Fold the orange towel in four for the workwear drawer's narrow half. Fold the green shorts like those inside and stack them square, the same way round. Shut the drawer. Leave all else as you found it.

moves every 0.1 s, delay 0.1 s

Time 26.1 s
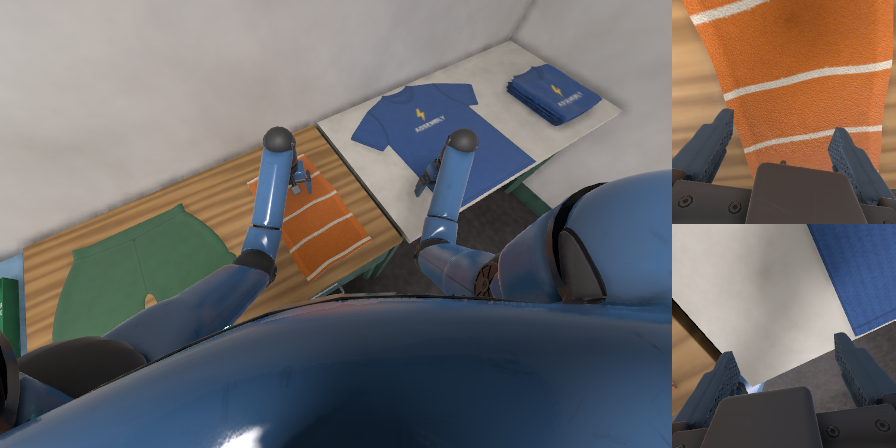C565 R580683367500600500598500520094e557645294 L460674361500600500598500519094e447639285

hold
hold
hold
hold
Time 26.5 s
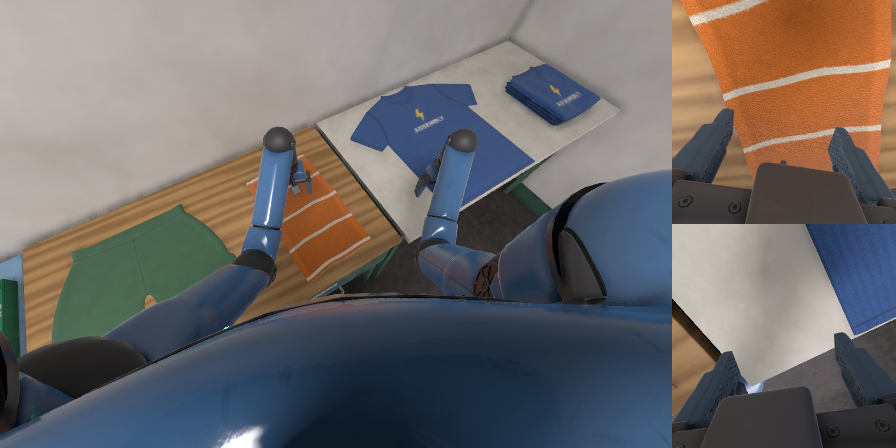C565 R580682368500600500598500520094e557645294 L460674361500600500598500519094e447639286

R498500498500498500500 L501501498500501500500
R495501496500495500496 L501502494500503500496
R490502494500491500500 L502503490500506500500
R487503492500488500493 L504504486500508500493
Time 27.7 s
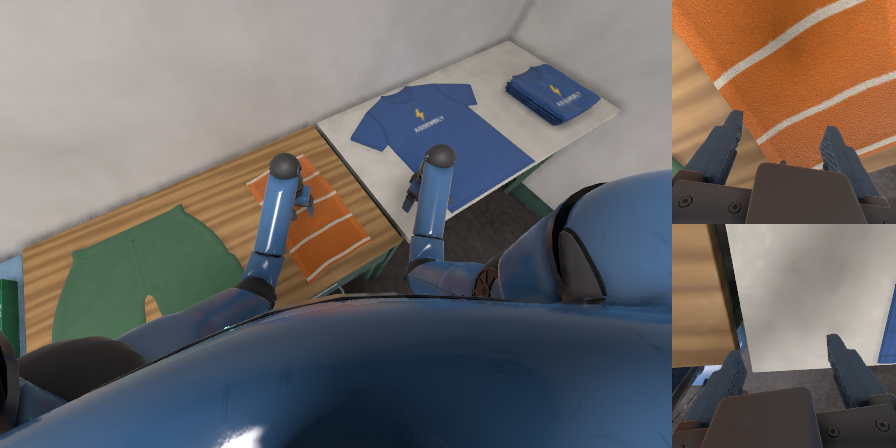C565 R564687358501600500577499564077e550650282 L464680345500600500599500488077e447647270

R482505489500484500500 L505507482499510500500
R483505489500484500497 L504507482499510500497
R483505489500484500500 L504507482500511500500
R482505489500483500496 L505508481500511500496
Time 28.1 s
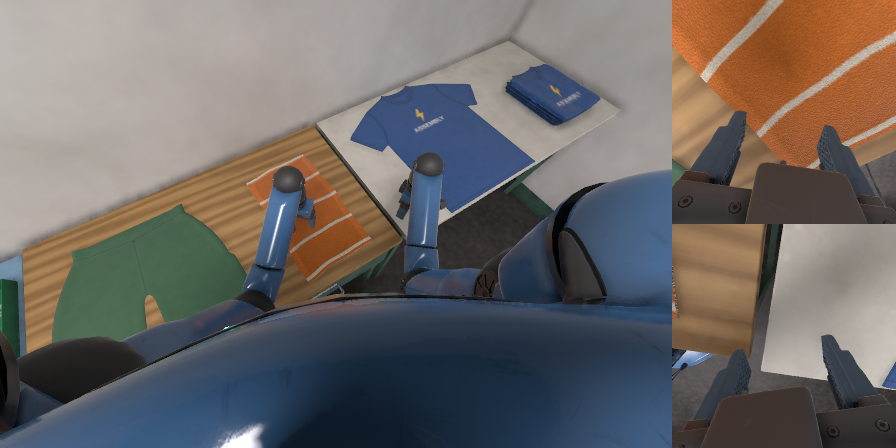C565 R557689353500600500559500581071e547652276 L466684337500600500596500472071e446649264

R482505488500483500500 L505507481500510500500
R482504488500484500497 L505507482500510500497
R482504488499484500500 L505507482500510500500
R482505489499484500497 L505508482500510500497
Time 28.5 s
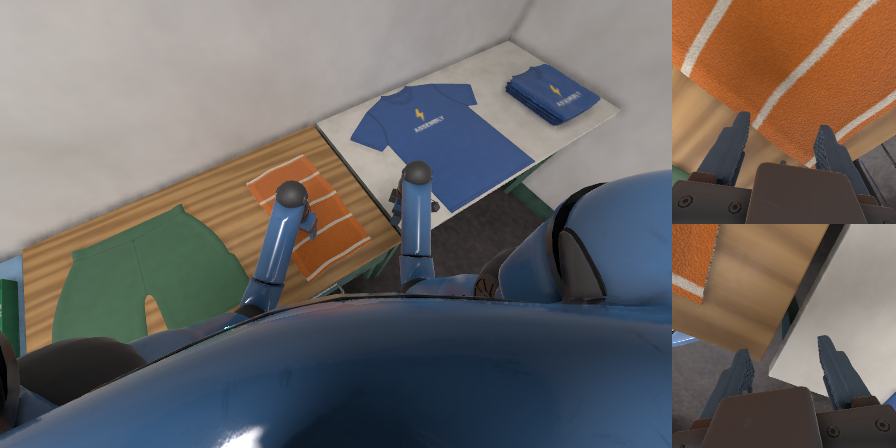C565 R549691348500600500536500593064e545653270 L468687329500600500590500457064e445651256

R482505489500484500500 L505508482500511500500
R482505489500483501496 L505507481500511500496
R482505488500483501500 L504507481500510500500
R482505488500484500497 L504507482499510500497
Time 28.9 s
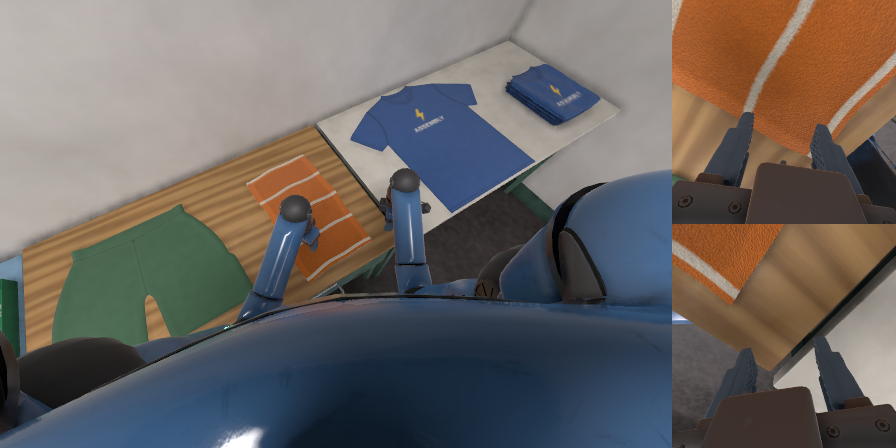C565 R541693343500600500512500599057e545653265 L470690321500600500582501443057e444653248

R482504489500484500500 L505507482499510500500
R482504489500484500497 L505508482500510499497
R482505489500484500500 L505507482500511499500
R483505488500484501497 L505507482500511500497
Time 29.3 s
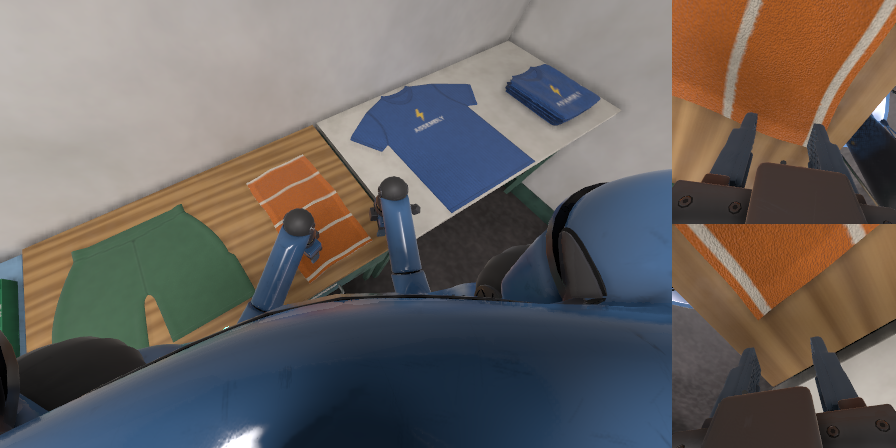C565 R532695338501600500487500599051e544654261 L472694313500600500572500431051e441653241

R483505488500484501500 L505507481500510500500
R482504489500484500497 L505507482500510500497
R484504490500485500500 L504507484500510500500
R486504491500487500500 L503506486500508500500
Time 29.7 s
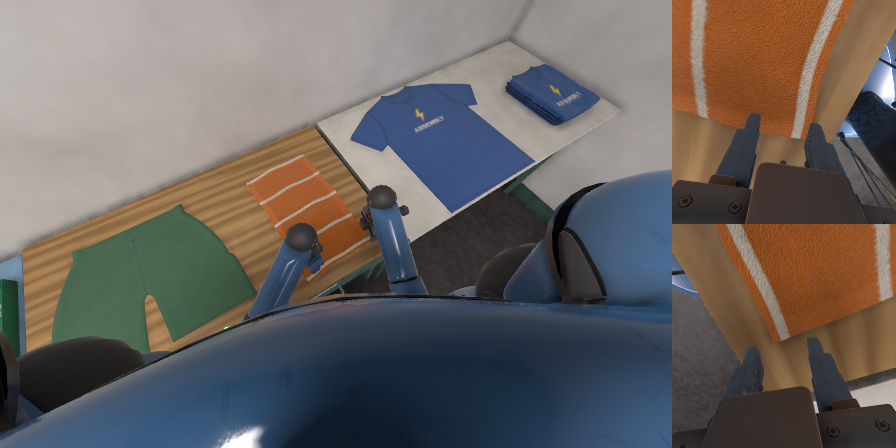C565 R525698333500600500463500593045e545654257 L475697305500600500560500420045e438654235

R489503494500490500500 L503504489500506500500
R493501496500494501500 L502502493500504500500
R497501498500497501500 L501501497
hold
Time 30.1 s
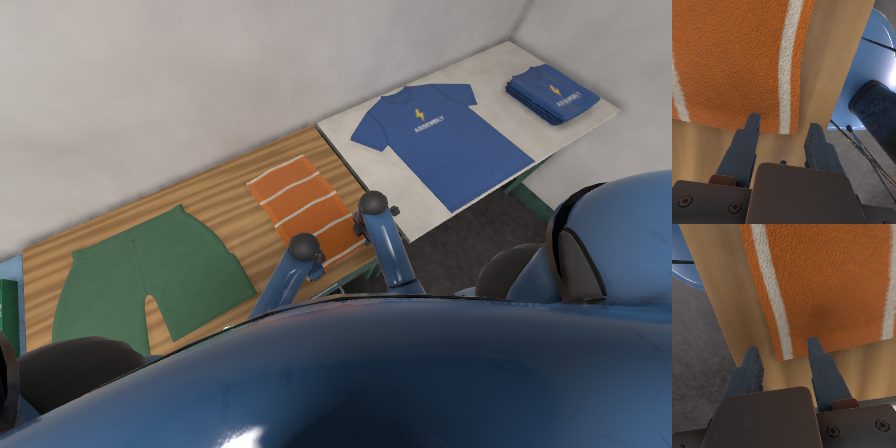C565 R520699330500600500449500586045e546654256 L476699300500600500552500415045e436653231

L500500500
hold
L500500500
R501502500 L500502500
R501505500 L500505499
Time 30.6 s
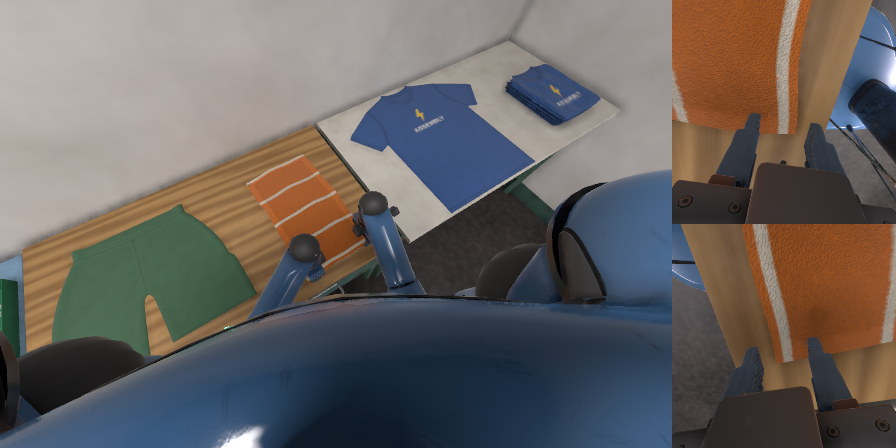C565 R520699330500600500448500585045e546654255 L476699300500600500552500414045e436653231

R502509500 L500509498
R503512500 L501513498
R503514501 L501515499
R503514501 L500514499
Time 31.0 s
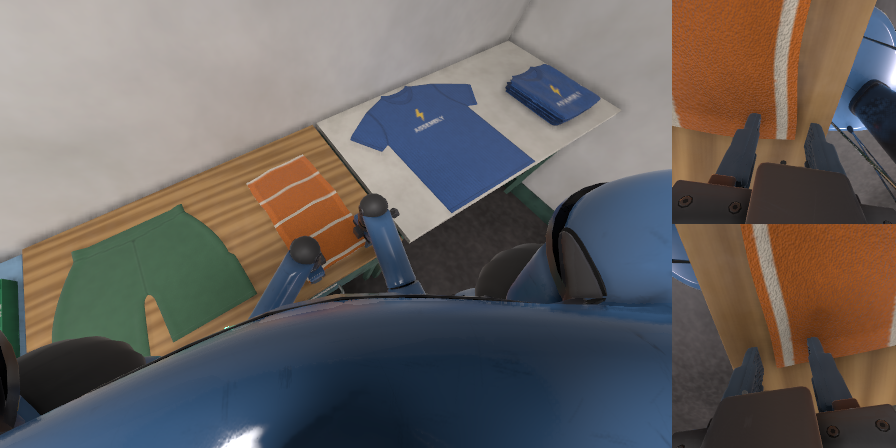C565 R521703330500600500448500585045e546654255 L476703299500600500552500414045e436653231

R503510500 L500510499
R502506500500501499500 L500506499
R501503500 L500503499
R500501500500500500500
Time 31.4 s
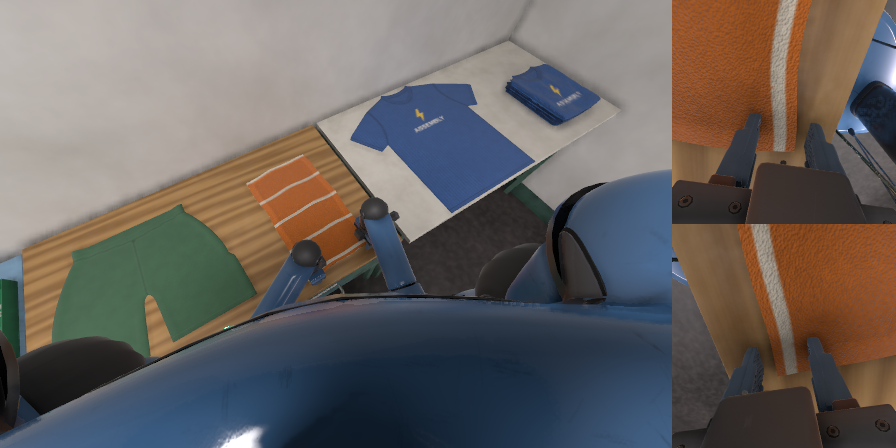C565 R522708330500600500449500586045e546654254 L476708299500600500552500414045e435653230

R500500500
hold
L500500500
R500500500 L500501500
R500502500 L500502500
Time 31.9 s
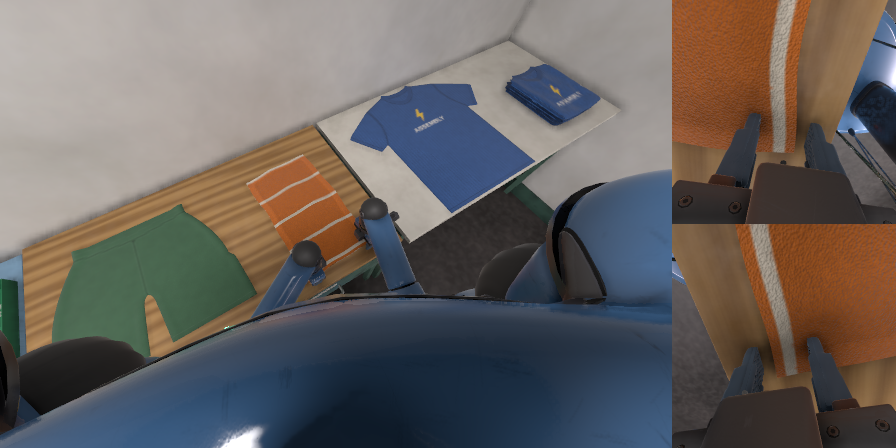C565 R522708330500600500449500586045e546654254 L476708299500600500552500414045e435653230

L500503500
R500502500 L500503500
R500503500
L500502499499500499500
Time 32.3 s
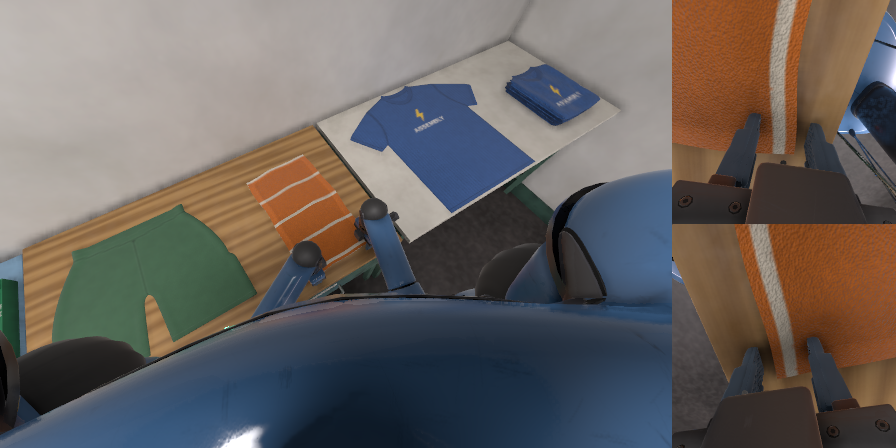C565 R522709331500600500449500586045e546654255 L476709299500600501552501415045e435653230

hold
R500502500499500500494 L500502500499500500493
hold
hold
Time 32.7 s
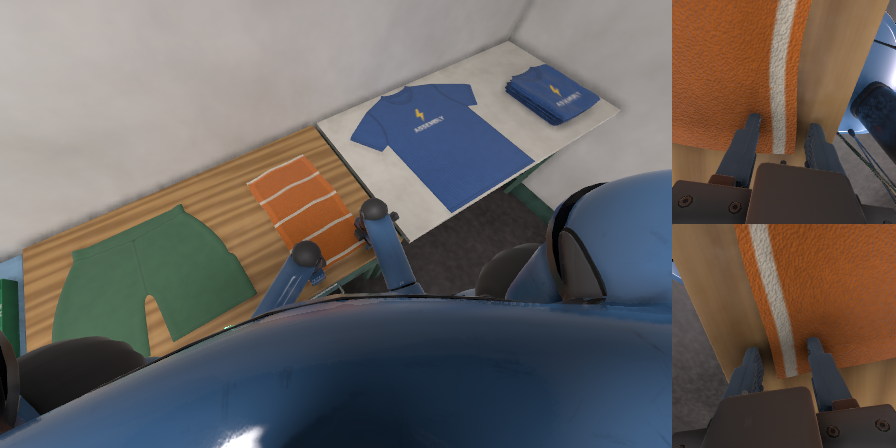C565 R522709331500600500449500586045e546654255 L476709299500600500552500415045e435653230

hold
hold
L500503499
R500502499499500500494 L500503499499500500492
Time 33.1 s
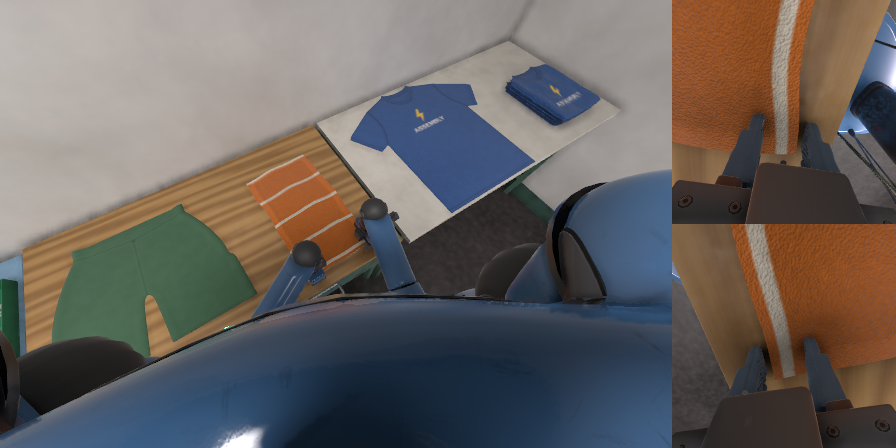C565 R522709331500600500449500586039e546654255 L476709299500600500552500415038e435653230

R500503499
hold
hold
R501502499499500499492 L500503499499500499495
hold
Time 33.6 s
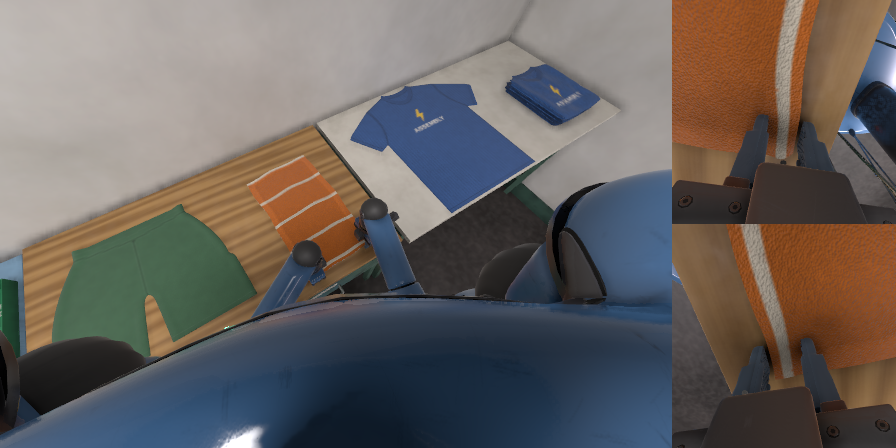C565 R522709331500600500449500586033e546654255 L476709299500600500552501415031e436653230

R501503499
hold
R501503499499500500495 L500503498499500500494
hold
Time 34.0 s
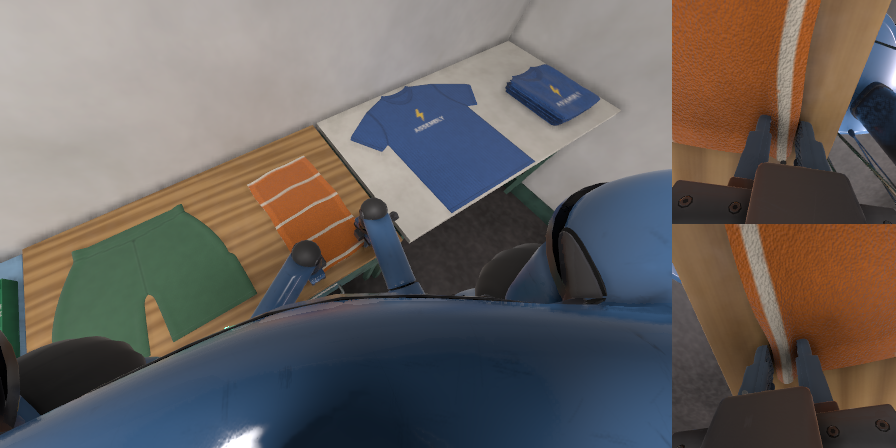C565 R522709331500600500448500586021e546654255 L476709299500600500552500415021e436653230

R501502499499500500494 L500503499499500500494
hold
R501503498500500499495 L500504498499500500494
hold
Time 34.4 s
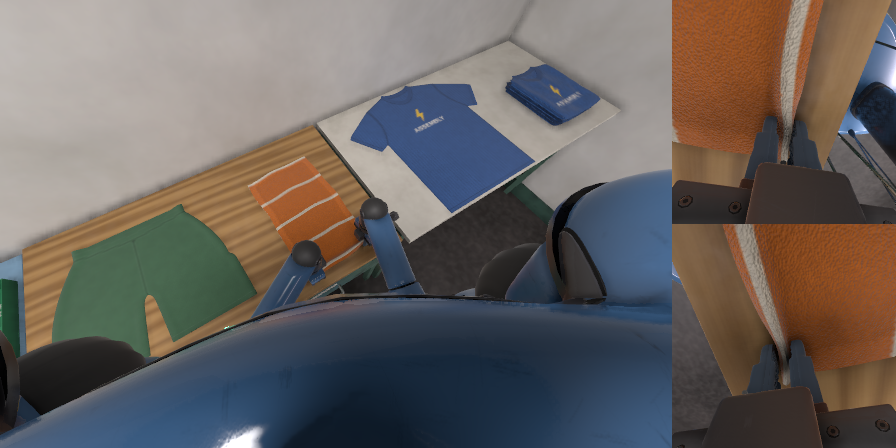C565 R522709331500600500448500586011e546654255 L476709299500600501552500415010e436653230

R501503499499500500500 L500503498
hold
R501503499499500500496 L500503499499500500497
hold
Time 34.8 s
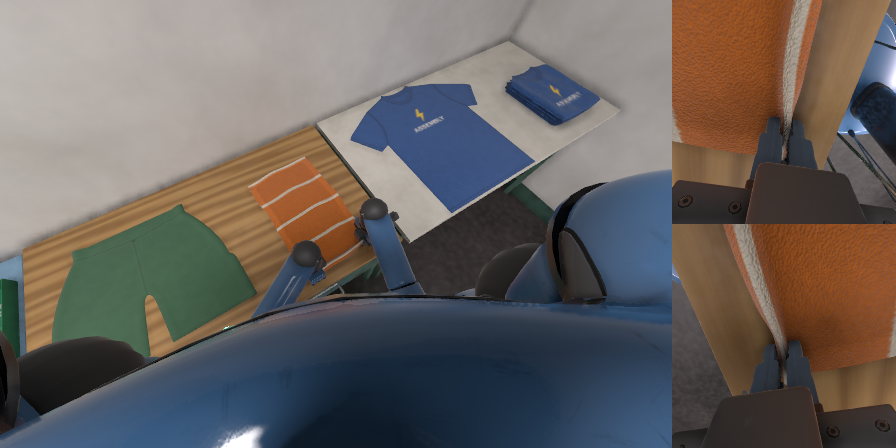C565 R522709331500600501448499586006e546654255 L476709299500600501552500415006e435653230

hold
hold
hold
hold
L500504499
hold
R501502499 L500503499
hold
R500503499
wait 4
R501502499
hold
L500502499
L500503499
hold
R500503499
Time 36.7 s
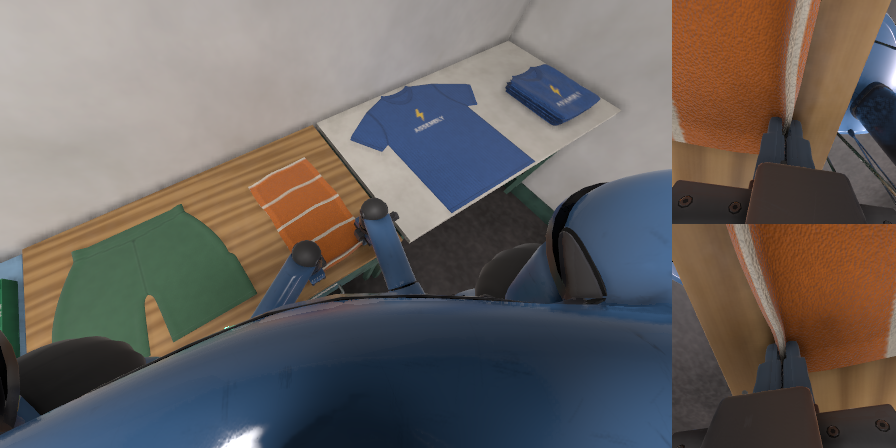C565 R522709331500600500448499586006e546654255 L476709299500600500552500415006e435653230

hold
R501502499
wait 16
R500502499
hold
hold
hold
hold
hold
R501503499
hold
hold
hold
R500502499
hold
hold
hold
R501503499
hold
hold
hold
hold
R501500499 L500500499
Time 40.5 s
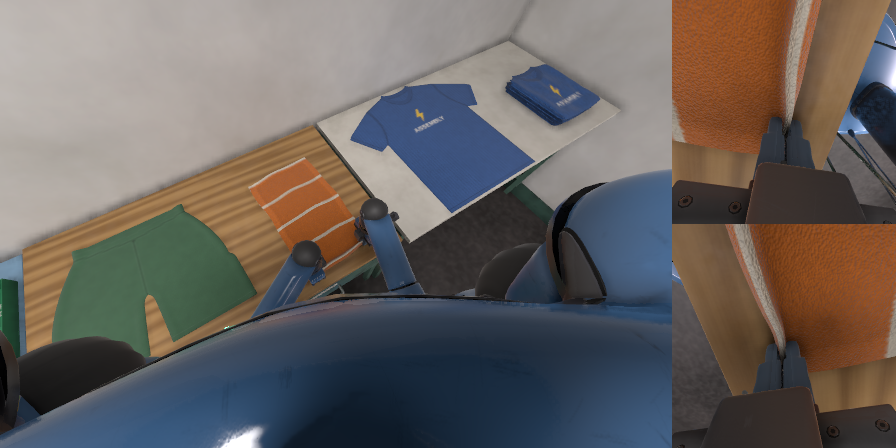C565 R522709331500600500448499586006e546654254 L476709299500600500552500415006e436653230

R501496499500500500500 L500497499500500500500
R501491499502500501500 L500492498501500499500
R500486499503500502500 L500486498502500499500
R501483498504500502500 L500483498502501500500
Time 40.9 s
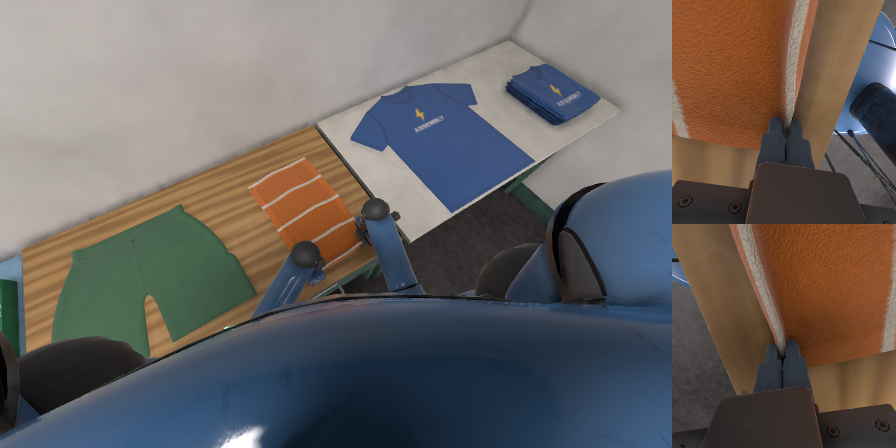C565 R522706330499600502448497586006e546653253 L476706298501600501552501415006e435653229

R502481498505500503500 L501481498503501499500
R501480498506500504500 L501480499504500498500
R501480499507500504490 L501480499506499497500
R501480499508500505500 L501480499507499497500
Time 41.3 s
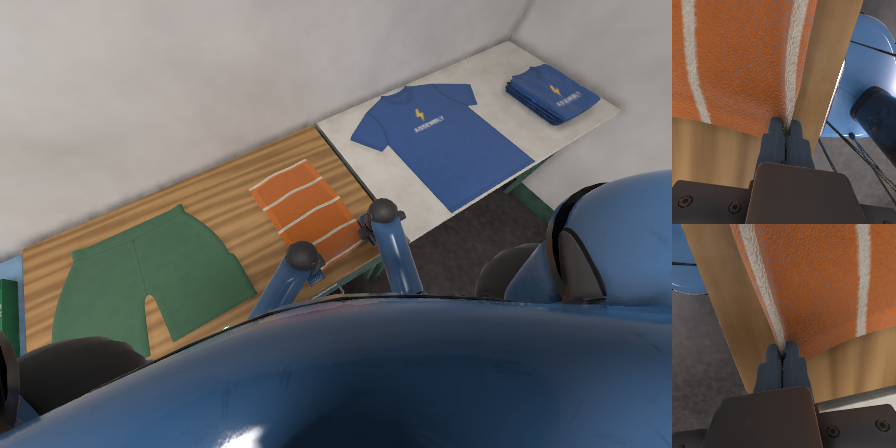C565 R522697329494599510449488585006e548653248 L476698298503600507552504415006e434653227

R501480498508500505500 L501480499506499497500
R501480498509500505500 L501481498506499497490
R501481498509500505500 L501481499507499496500
R501481498508500505500 L501480499507499496500
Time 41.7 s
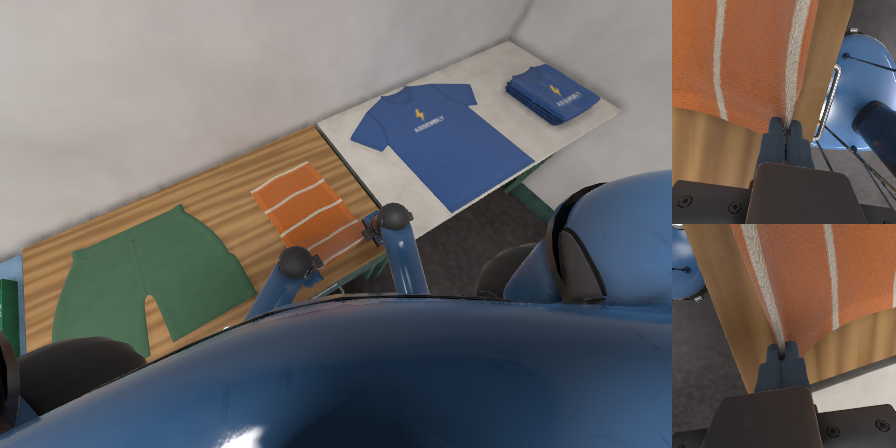C565 R523689329486596523450473582005e549652241 L477689297508598517554510416006e431652223

R502480498508500505500 L501480498506499497500
R502480498509500505500 L501480498506500497500
R502480498509500505500 L501480498507500497500
R502480497508500505500 L500480498507499497500
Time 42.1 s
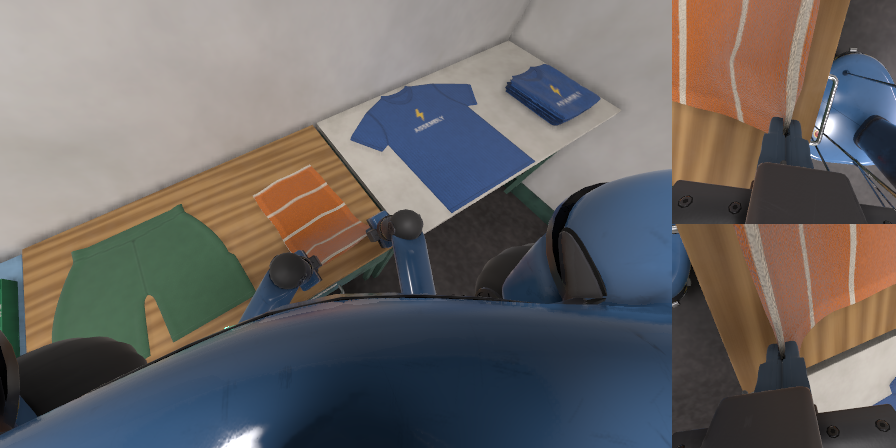C565 R523680328479591535453459578005e550650233 L477680297513596527555515418004e428651219

R502480497508500505500 L500480498507499496500
R502482497508500505500 L501482498506499497500
R502484498507500504500 L501484498505499498500
R502489498505500503500 L500488499504499498500
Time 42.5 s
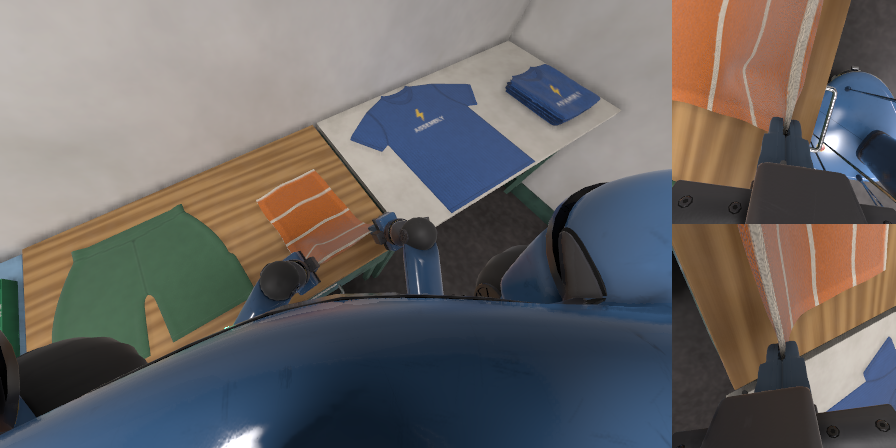C565 R524671326472585545456447573005e549648226 L478672296517592536557520420004e425650216

R501493499503500502500 L500492500
R500496500 L500497500501500499500
L500499500
hold
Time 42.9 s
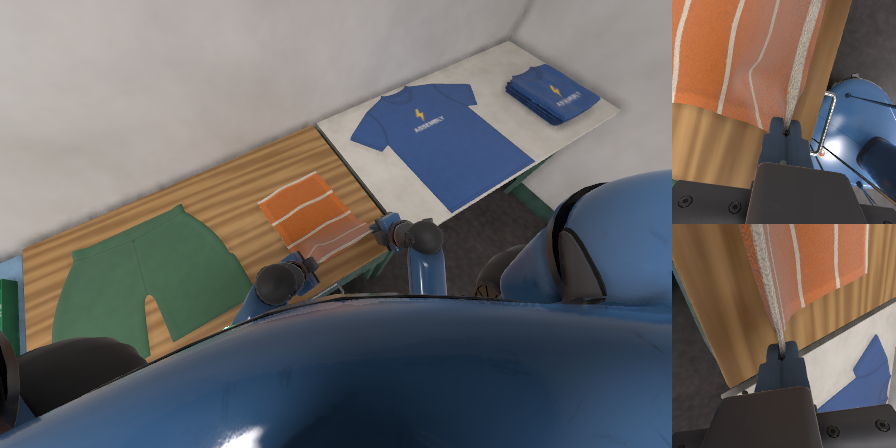C565 R524669326470583548457444571005e548646222 L478669296519590539558521421004e423650215

hold
L499500499
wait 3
R501498500 L500497500
R501492500e500492498 L500492500e499492500
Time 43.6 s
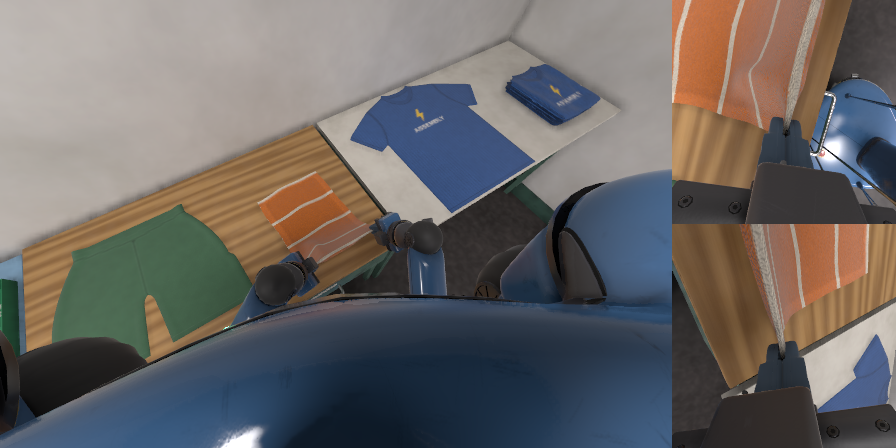C565 R524669326470583548457444571005e548647222 L478669296519590539558521421004e423650215

R501485501e500483498 L499485500e499483499
R500479501e500478499 L499479499e499478500
R500474500e500479500 L500474499e500479502
R501473500e500479501 L500473500e501480503
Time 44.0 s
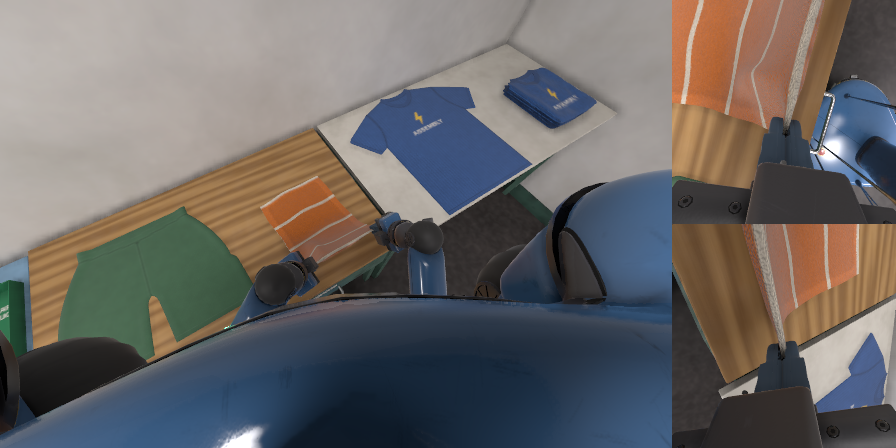C565 R524668326470583548457444571005e548647222 L478668296519590539558521421004e423650215

R501477500e500479500 L500477500e500479501
R500479501e500479499 L499479500e499479500
R500479501e501479499 L499479500e499479500
R500479500e500479499 L499479499e499479500
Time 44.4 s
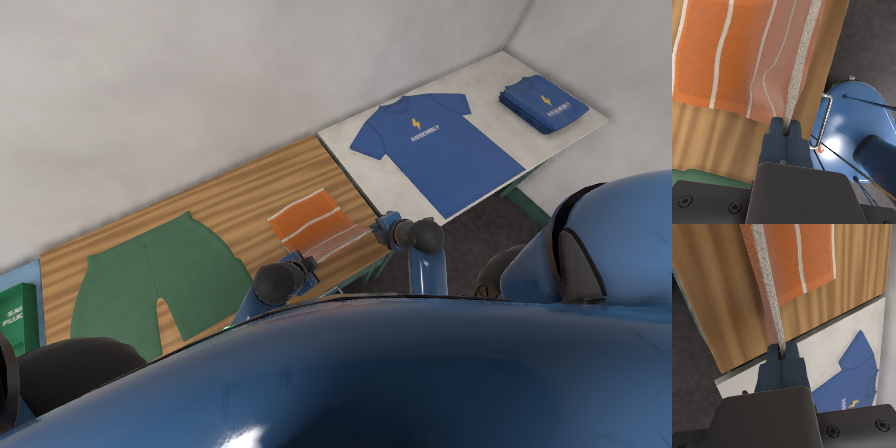C565 R524667326470583548457444571005e548647223 L478667296519590539558521421004e424650216

R501480500501500500500e500479498 L500480499e499480500
R501481500e500480498 L500481500e499480500
R500483501e500479498 L500483500e498479498
R500489501e501481497 L499489500e497481496
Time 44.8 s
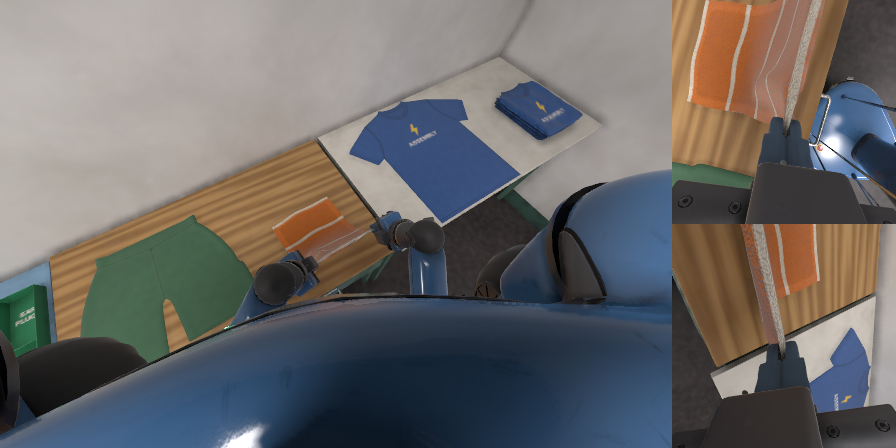C565 R524667326470582548457443570005e548647223 L478667296519590539558522421004e424650216

R501496500
hold
hold
L500499499
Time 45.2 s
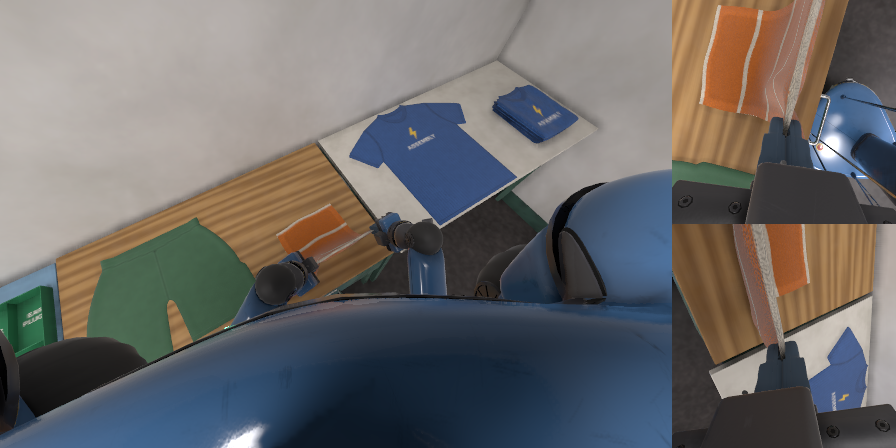C565 R524669326470582548457443570005e548646222 L478669296519590539558521421004e423650215

hold
hold
hold
hold
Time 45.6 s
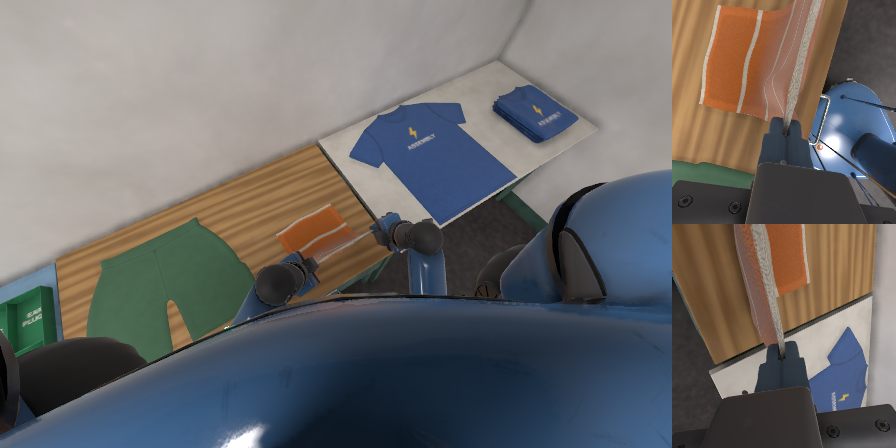C565 R524669326470582548457443570005e548646222 L478669296519590539558521421004e423650215

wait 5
R500501500 L499501500
R500506500e501506500 L499506500e499506500
R500513500e500514500 L499513499e499514500
R501519500e500520500 L499519499e499519500
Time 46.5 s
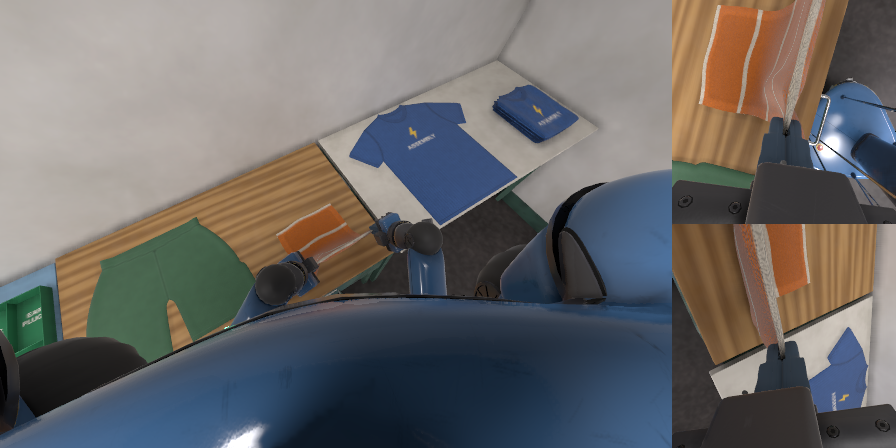C565 R524669326470582548457443570005e548646222 L478669296519590539558521421004e423650215

R501523500e500520499 L500524500e498520499
R500525500e500520498 L500525500e498520498
R500524500e501520499 L499523499e498520498
R501521500e500521500 L499521499e499520499
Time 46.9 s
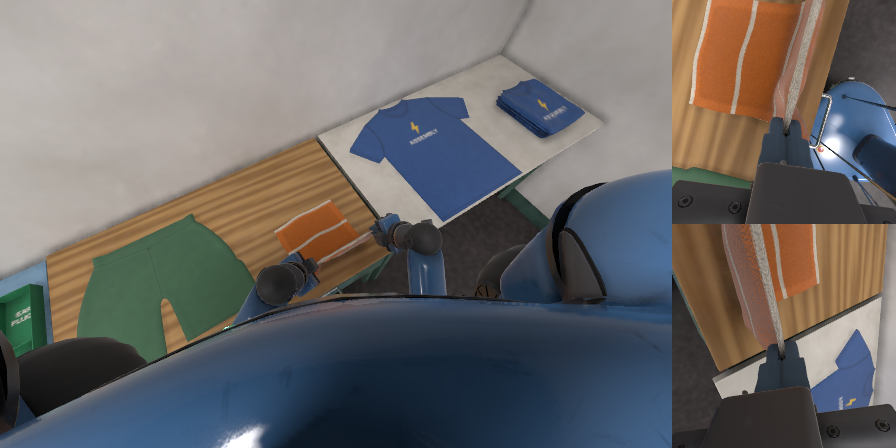C565 R524670326470582548457443570005e548646221 L478670296519590539558521421004e423649214

R501520500e500521500 L500520500e499521500
R500519501e500521500 L500520500e500520500
R500519501e500520500 L499520500e499520500
R501519500e500520500 L499519499e499520500
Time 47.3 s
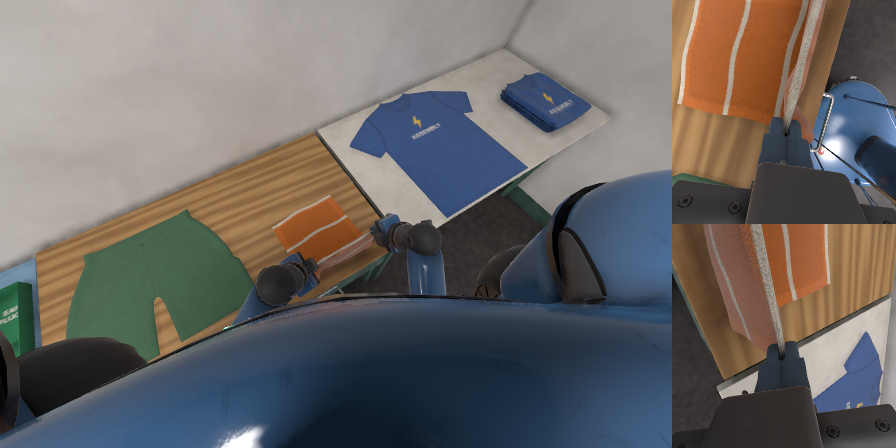C565 R524670326470582548457443570005e548646221 L478671296519590539558522421004e423649214

R501519500e500521500 L500519499e499521500
R500520500e500521500 L500520499e499521500
R500520500e501521500 L499520500e500521500
R501519500e500521501 L499519500e500521501
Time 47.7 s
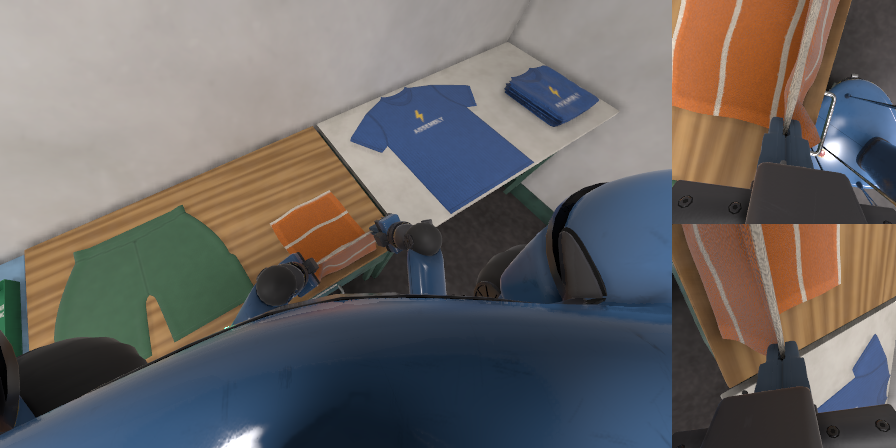C565 R524670326470582548457443570005e548646221 L478670296519590539558522421004e423649214

R501514501e500522502 L500515500e501522503
R500508501e500514502 L500508500e501514502
hold
hold
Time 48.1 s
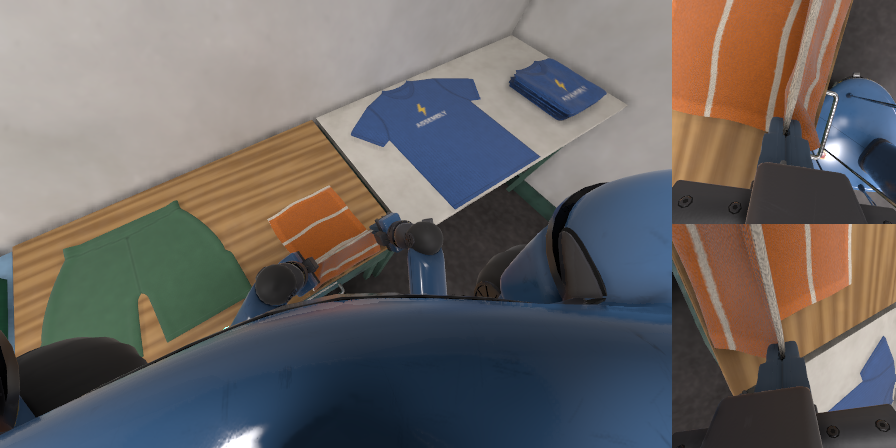C565 R524669326470582548457443570005e548646222 L478669296519590539558521421004e423650215

hold
hold
hold
hold
hold
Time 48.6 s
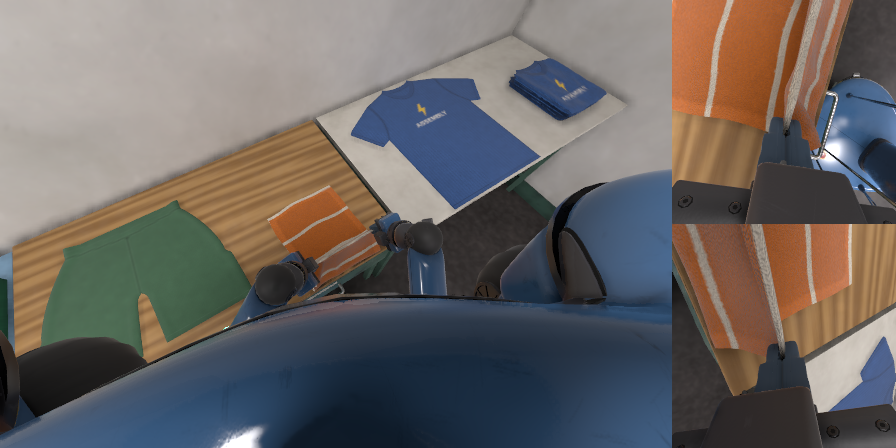C565 R524669326470582548457443570005e548646222 L478669296519590539558521421004e423650215

hold
R499499502 L498499502501500501500
R496498506499501499500 L495498505
R493496510498501498500 L492497509500499501500
R491496514497500498500 L490496513501499502500
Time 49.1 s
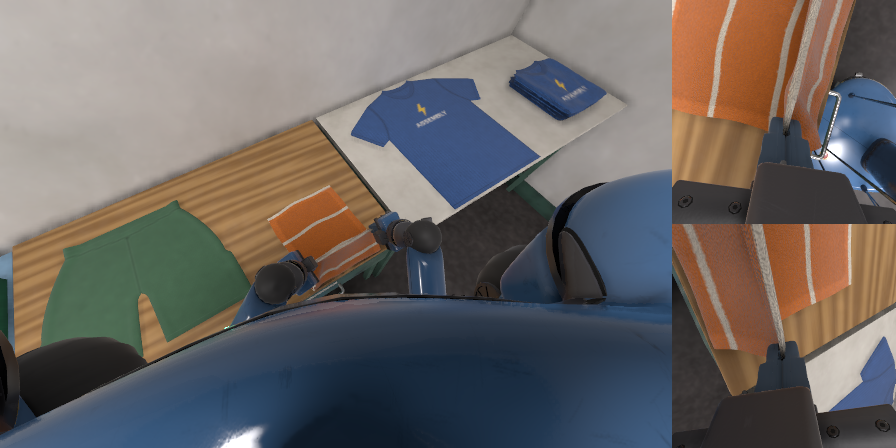C565 R524668327471583548457444571005e548647224 L477669297519590539557522421004e424650215

R489497518497500498500 L488496517501499502500
R487497520497500498500 L486497518501499502500
R486497519496500498500 L486498518501499502500
R487498519496500497500 L486499518502499503500
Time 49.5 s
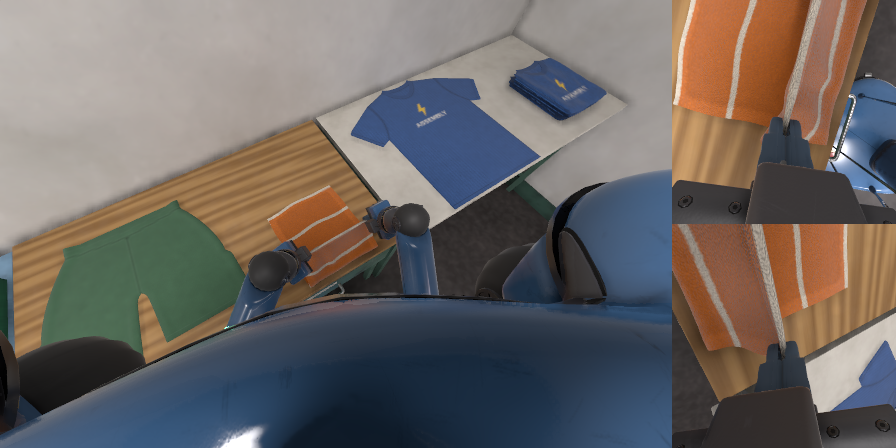C565 R519667334474586544456449573005e549651237 L472667304516590540558524422004e429651217

R487499519496500497500 L486499518501499503500
R487500518495500497500 L486500518
R487503518494500496500 L486502518498500501500
R487505518493500496500 L486504517496501501500
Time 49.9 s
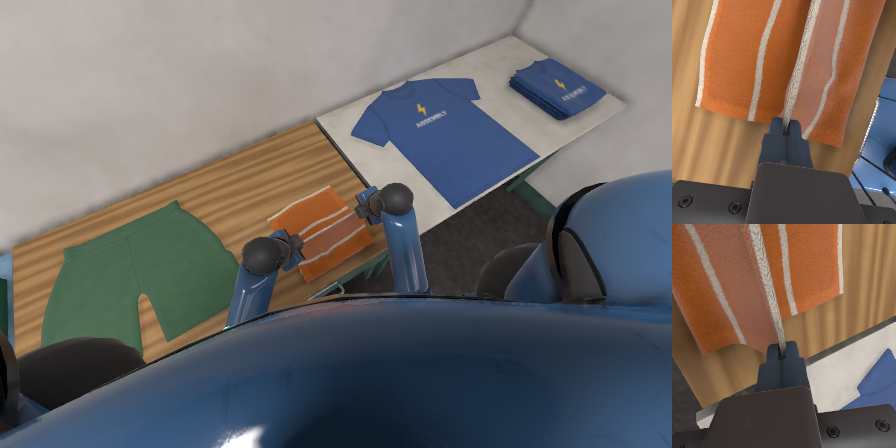C565 R513667342477590538454455577005e546653253 L466667312513590541558527423004e434652222

R487506518493501496500 L487506517496501502500
R487507518493500495500 L487507517496501502500
R488508518493500495500 L487509517495501501500
R488509517493500496500 L487510516495501501500
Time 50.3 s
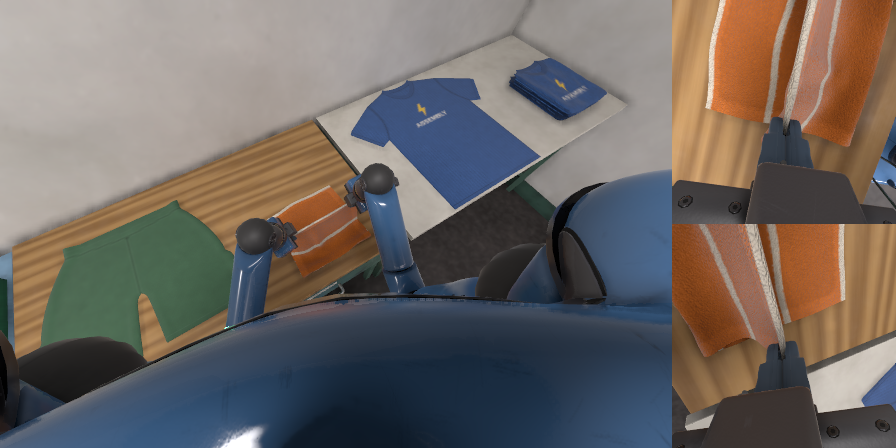C565 R507670350483594529451467581005e541653267 L461669319512593535556523420004e438653230

R488511517493500496500 L487510516496501501500
R488511517493500495500 L488511516496500501500
R488511516494500495500 L488511516495500501500
R489511515494500496500 L488511515495501501500
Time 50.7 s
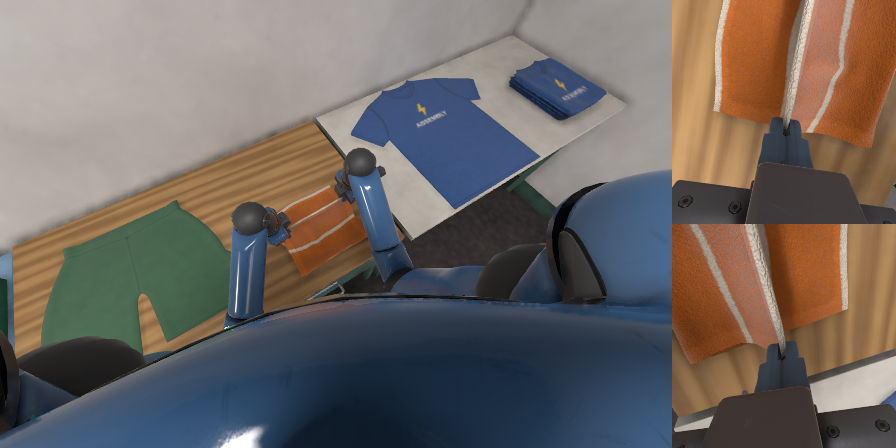C565 R502674357489598518449479584005e536650279 L455674327511595529555518418004e439654239

R489511515493500496500 L489512514494501501500
R489512515492500495500 L489513514492501500500
R490513514493500495500 L490513514491502500500
R490514514493500496500 L490514513491502500500
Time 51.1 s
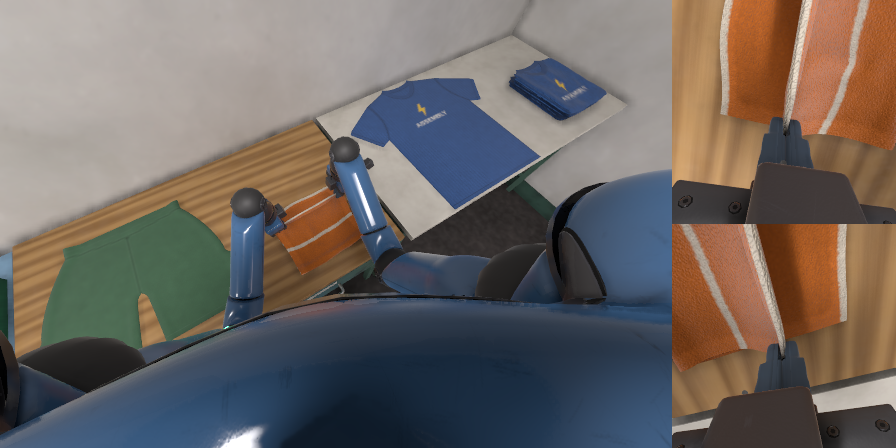C565 R497679364496600508448491585005e530646290 L450680333511598519554510416004e440653249

R490515514493500496500 L490514513492501500500
R490515512493500495500 L490514513492501500500
R492514511494500496500 L491514511492501500500
R493512510495500497500 L492513509493501500500
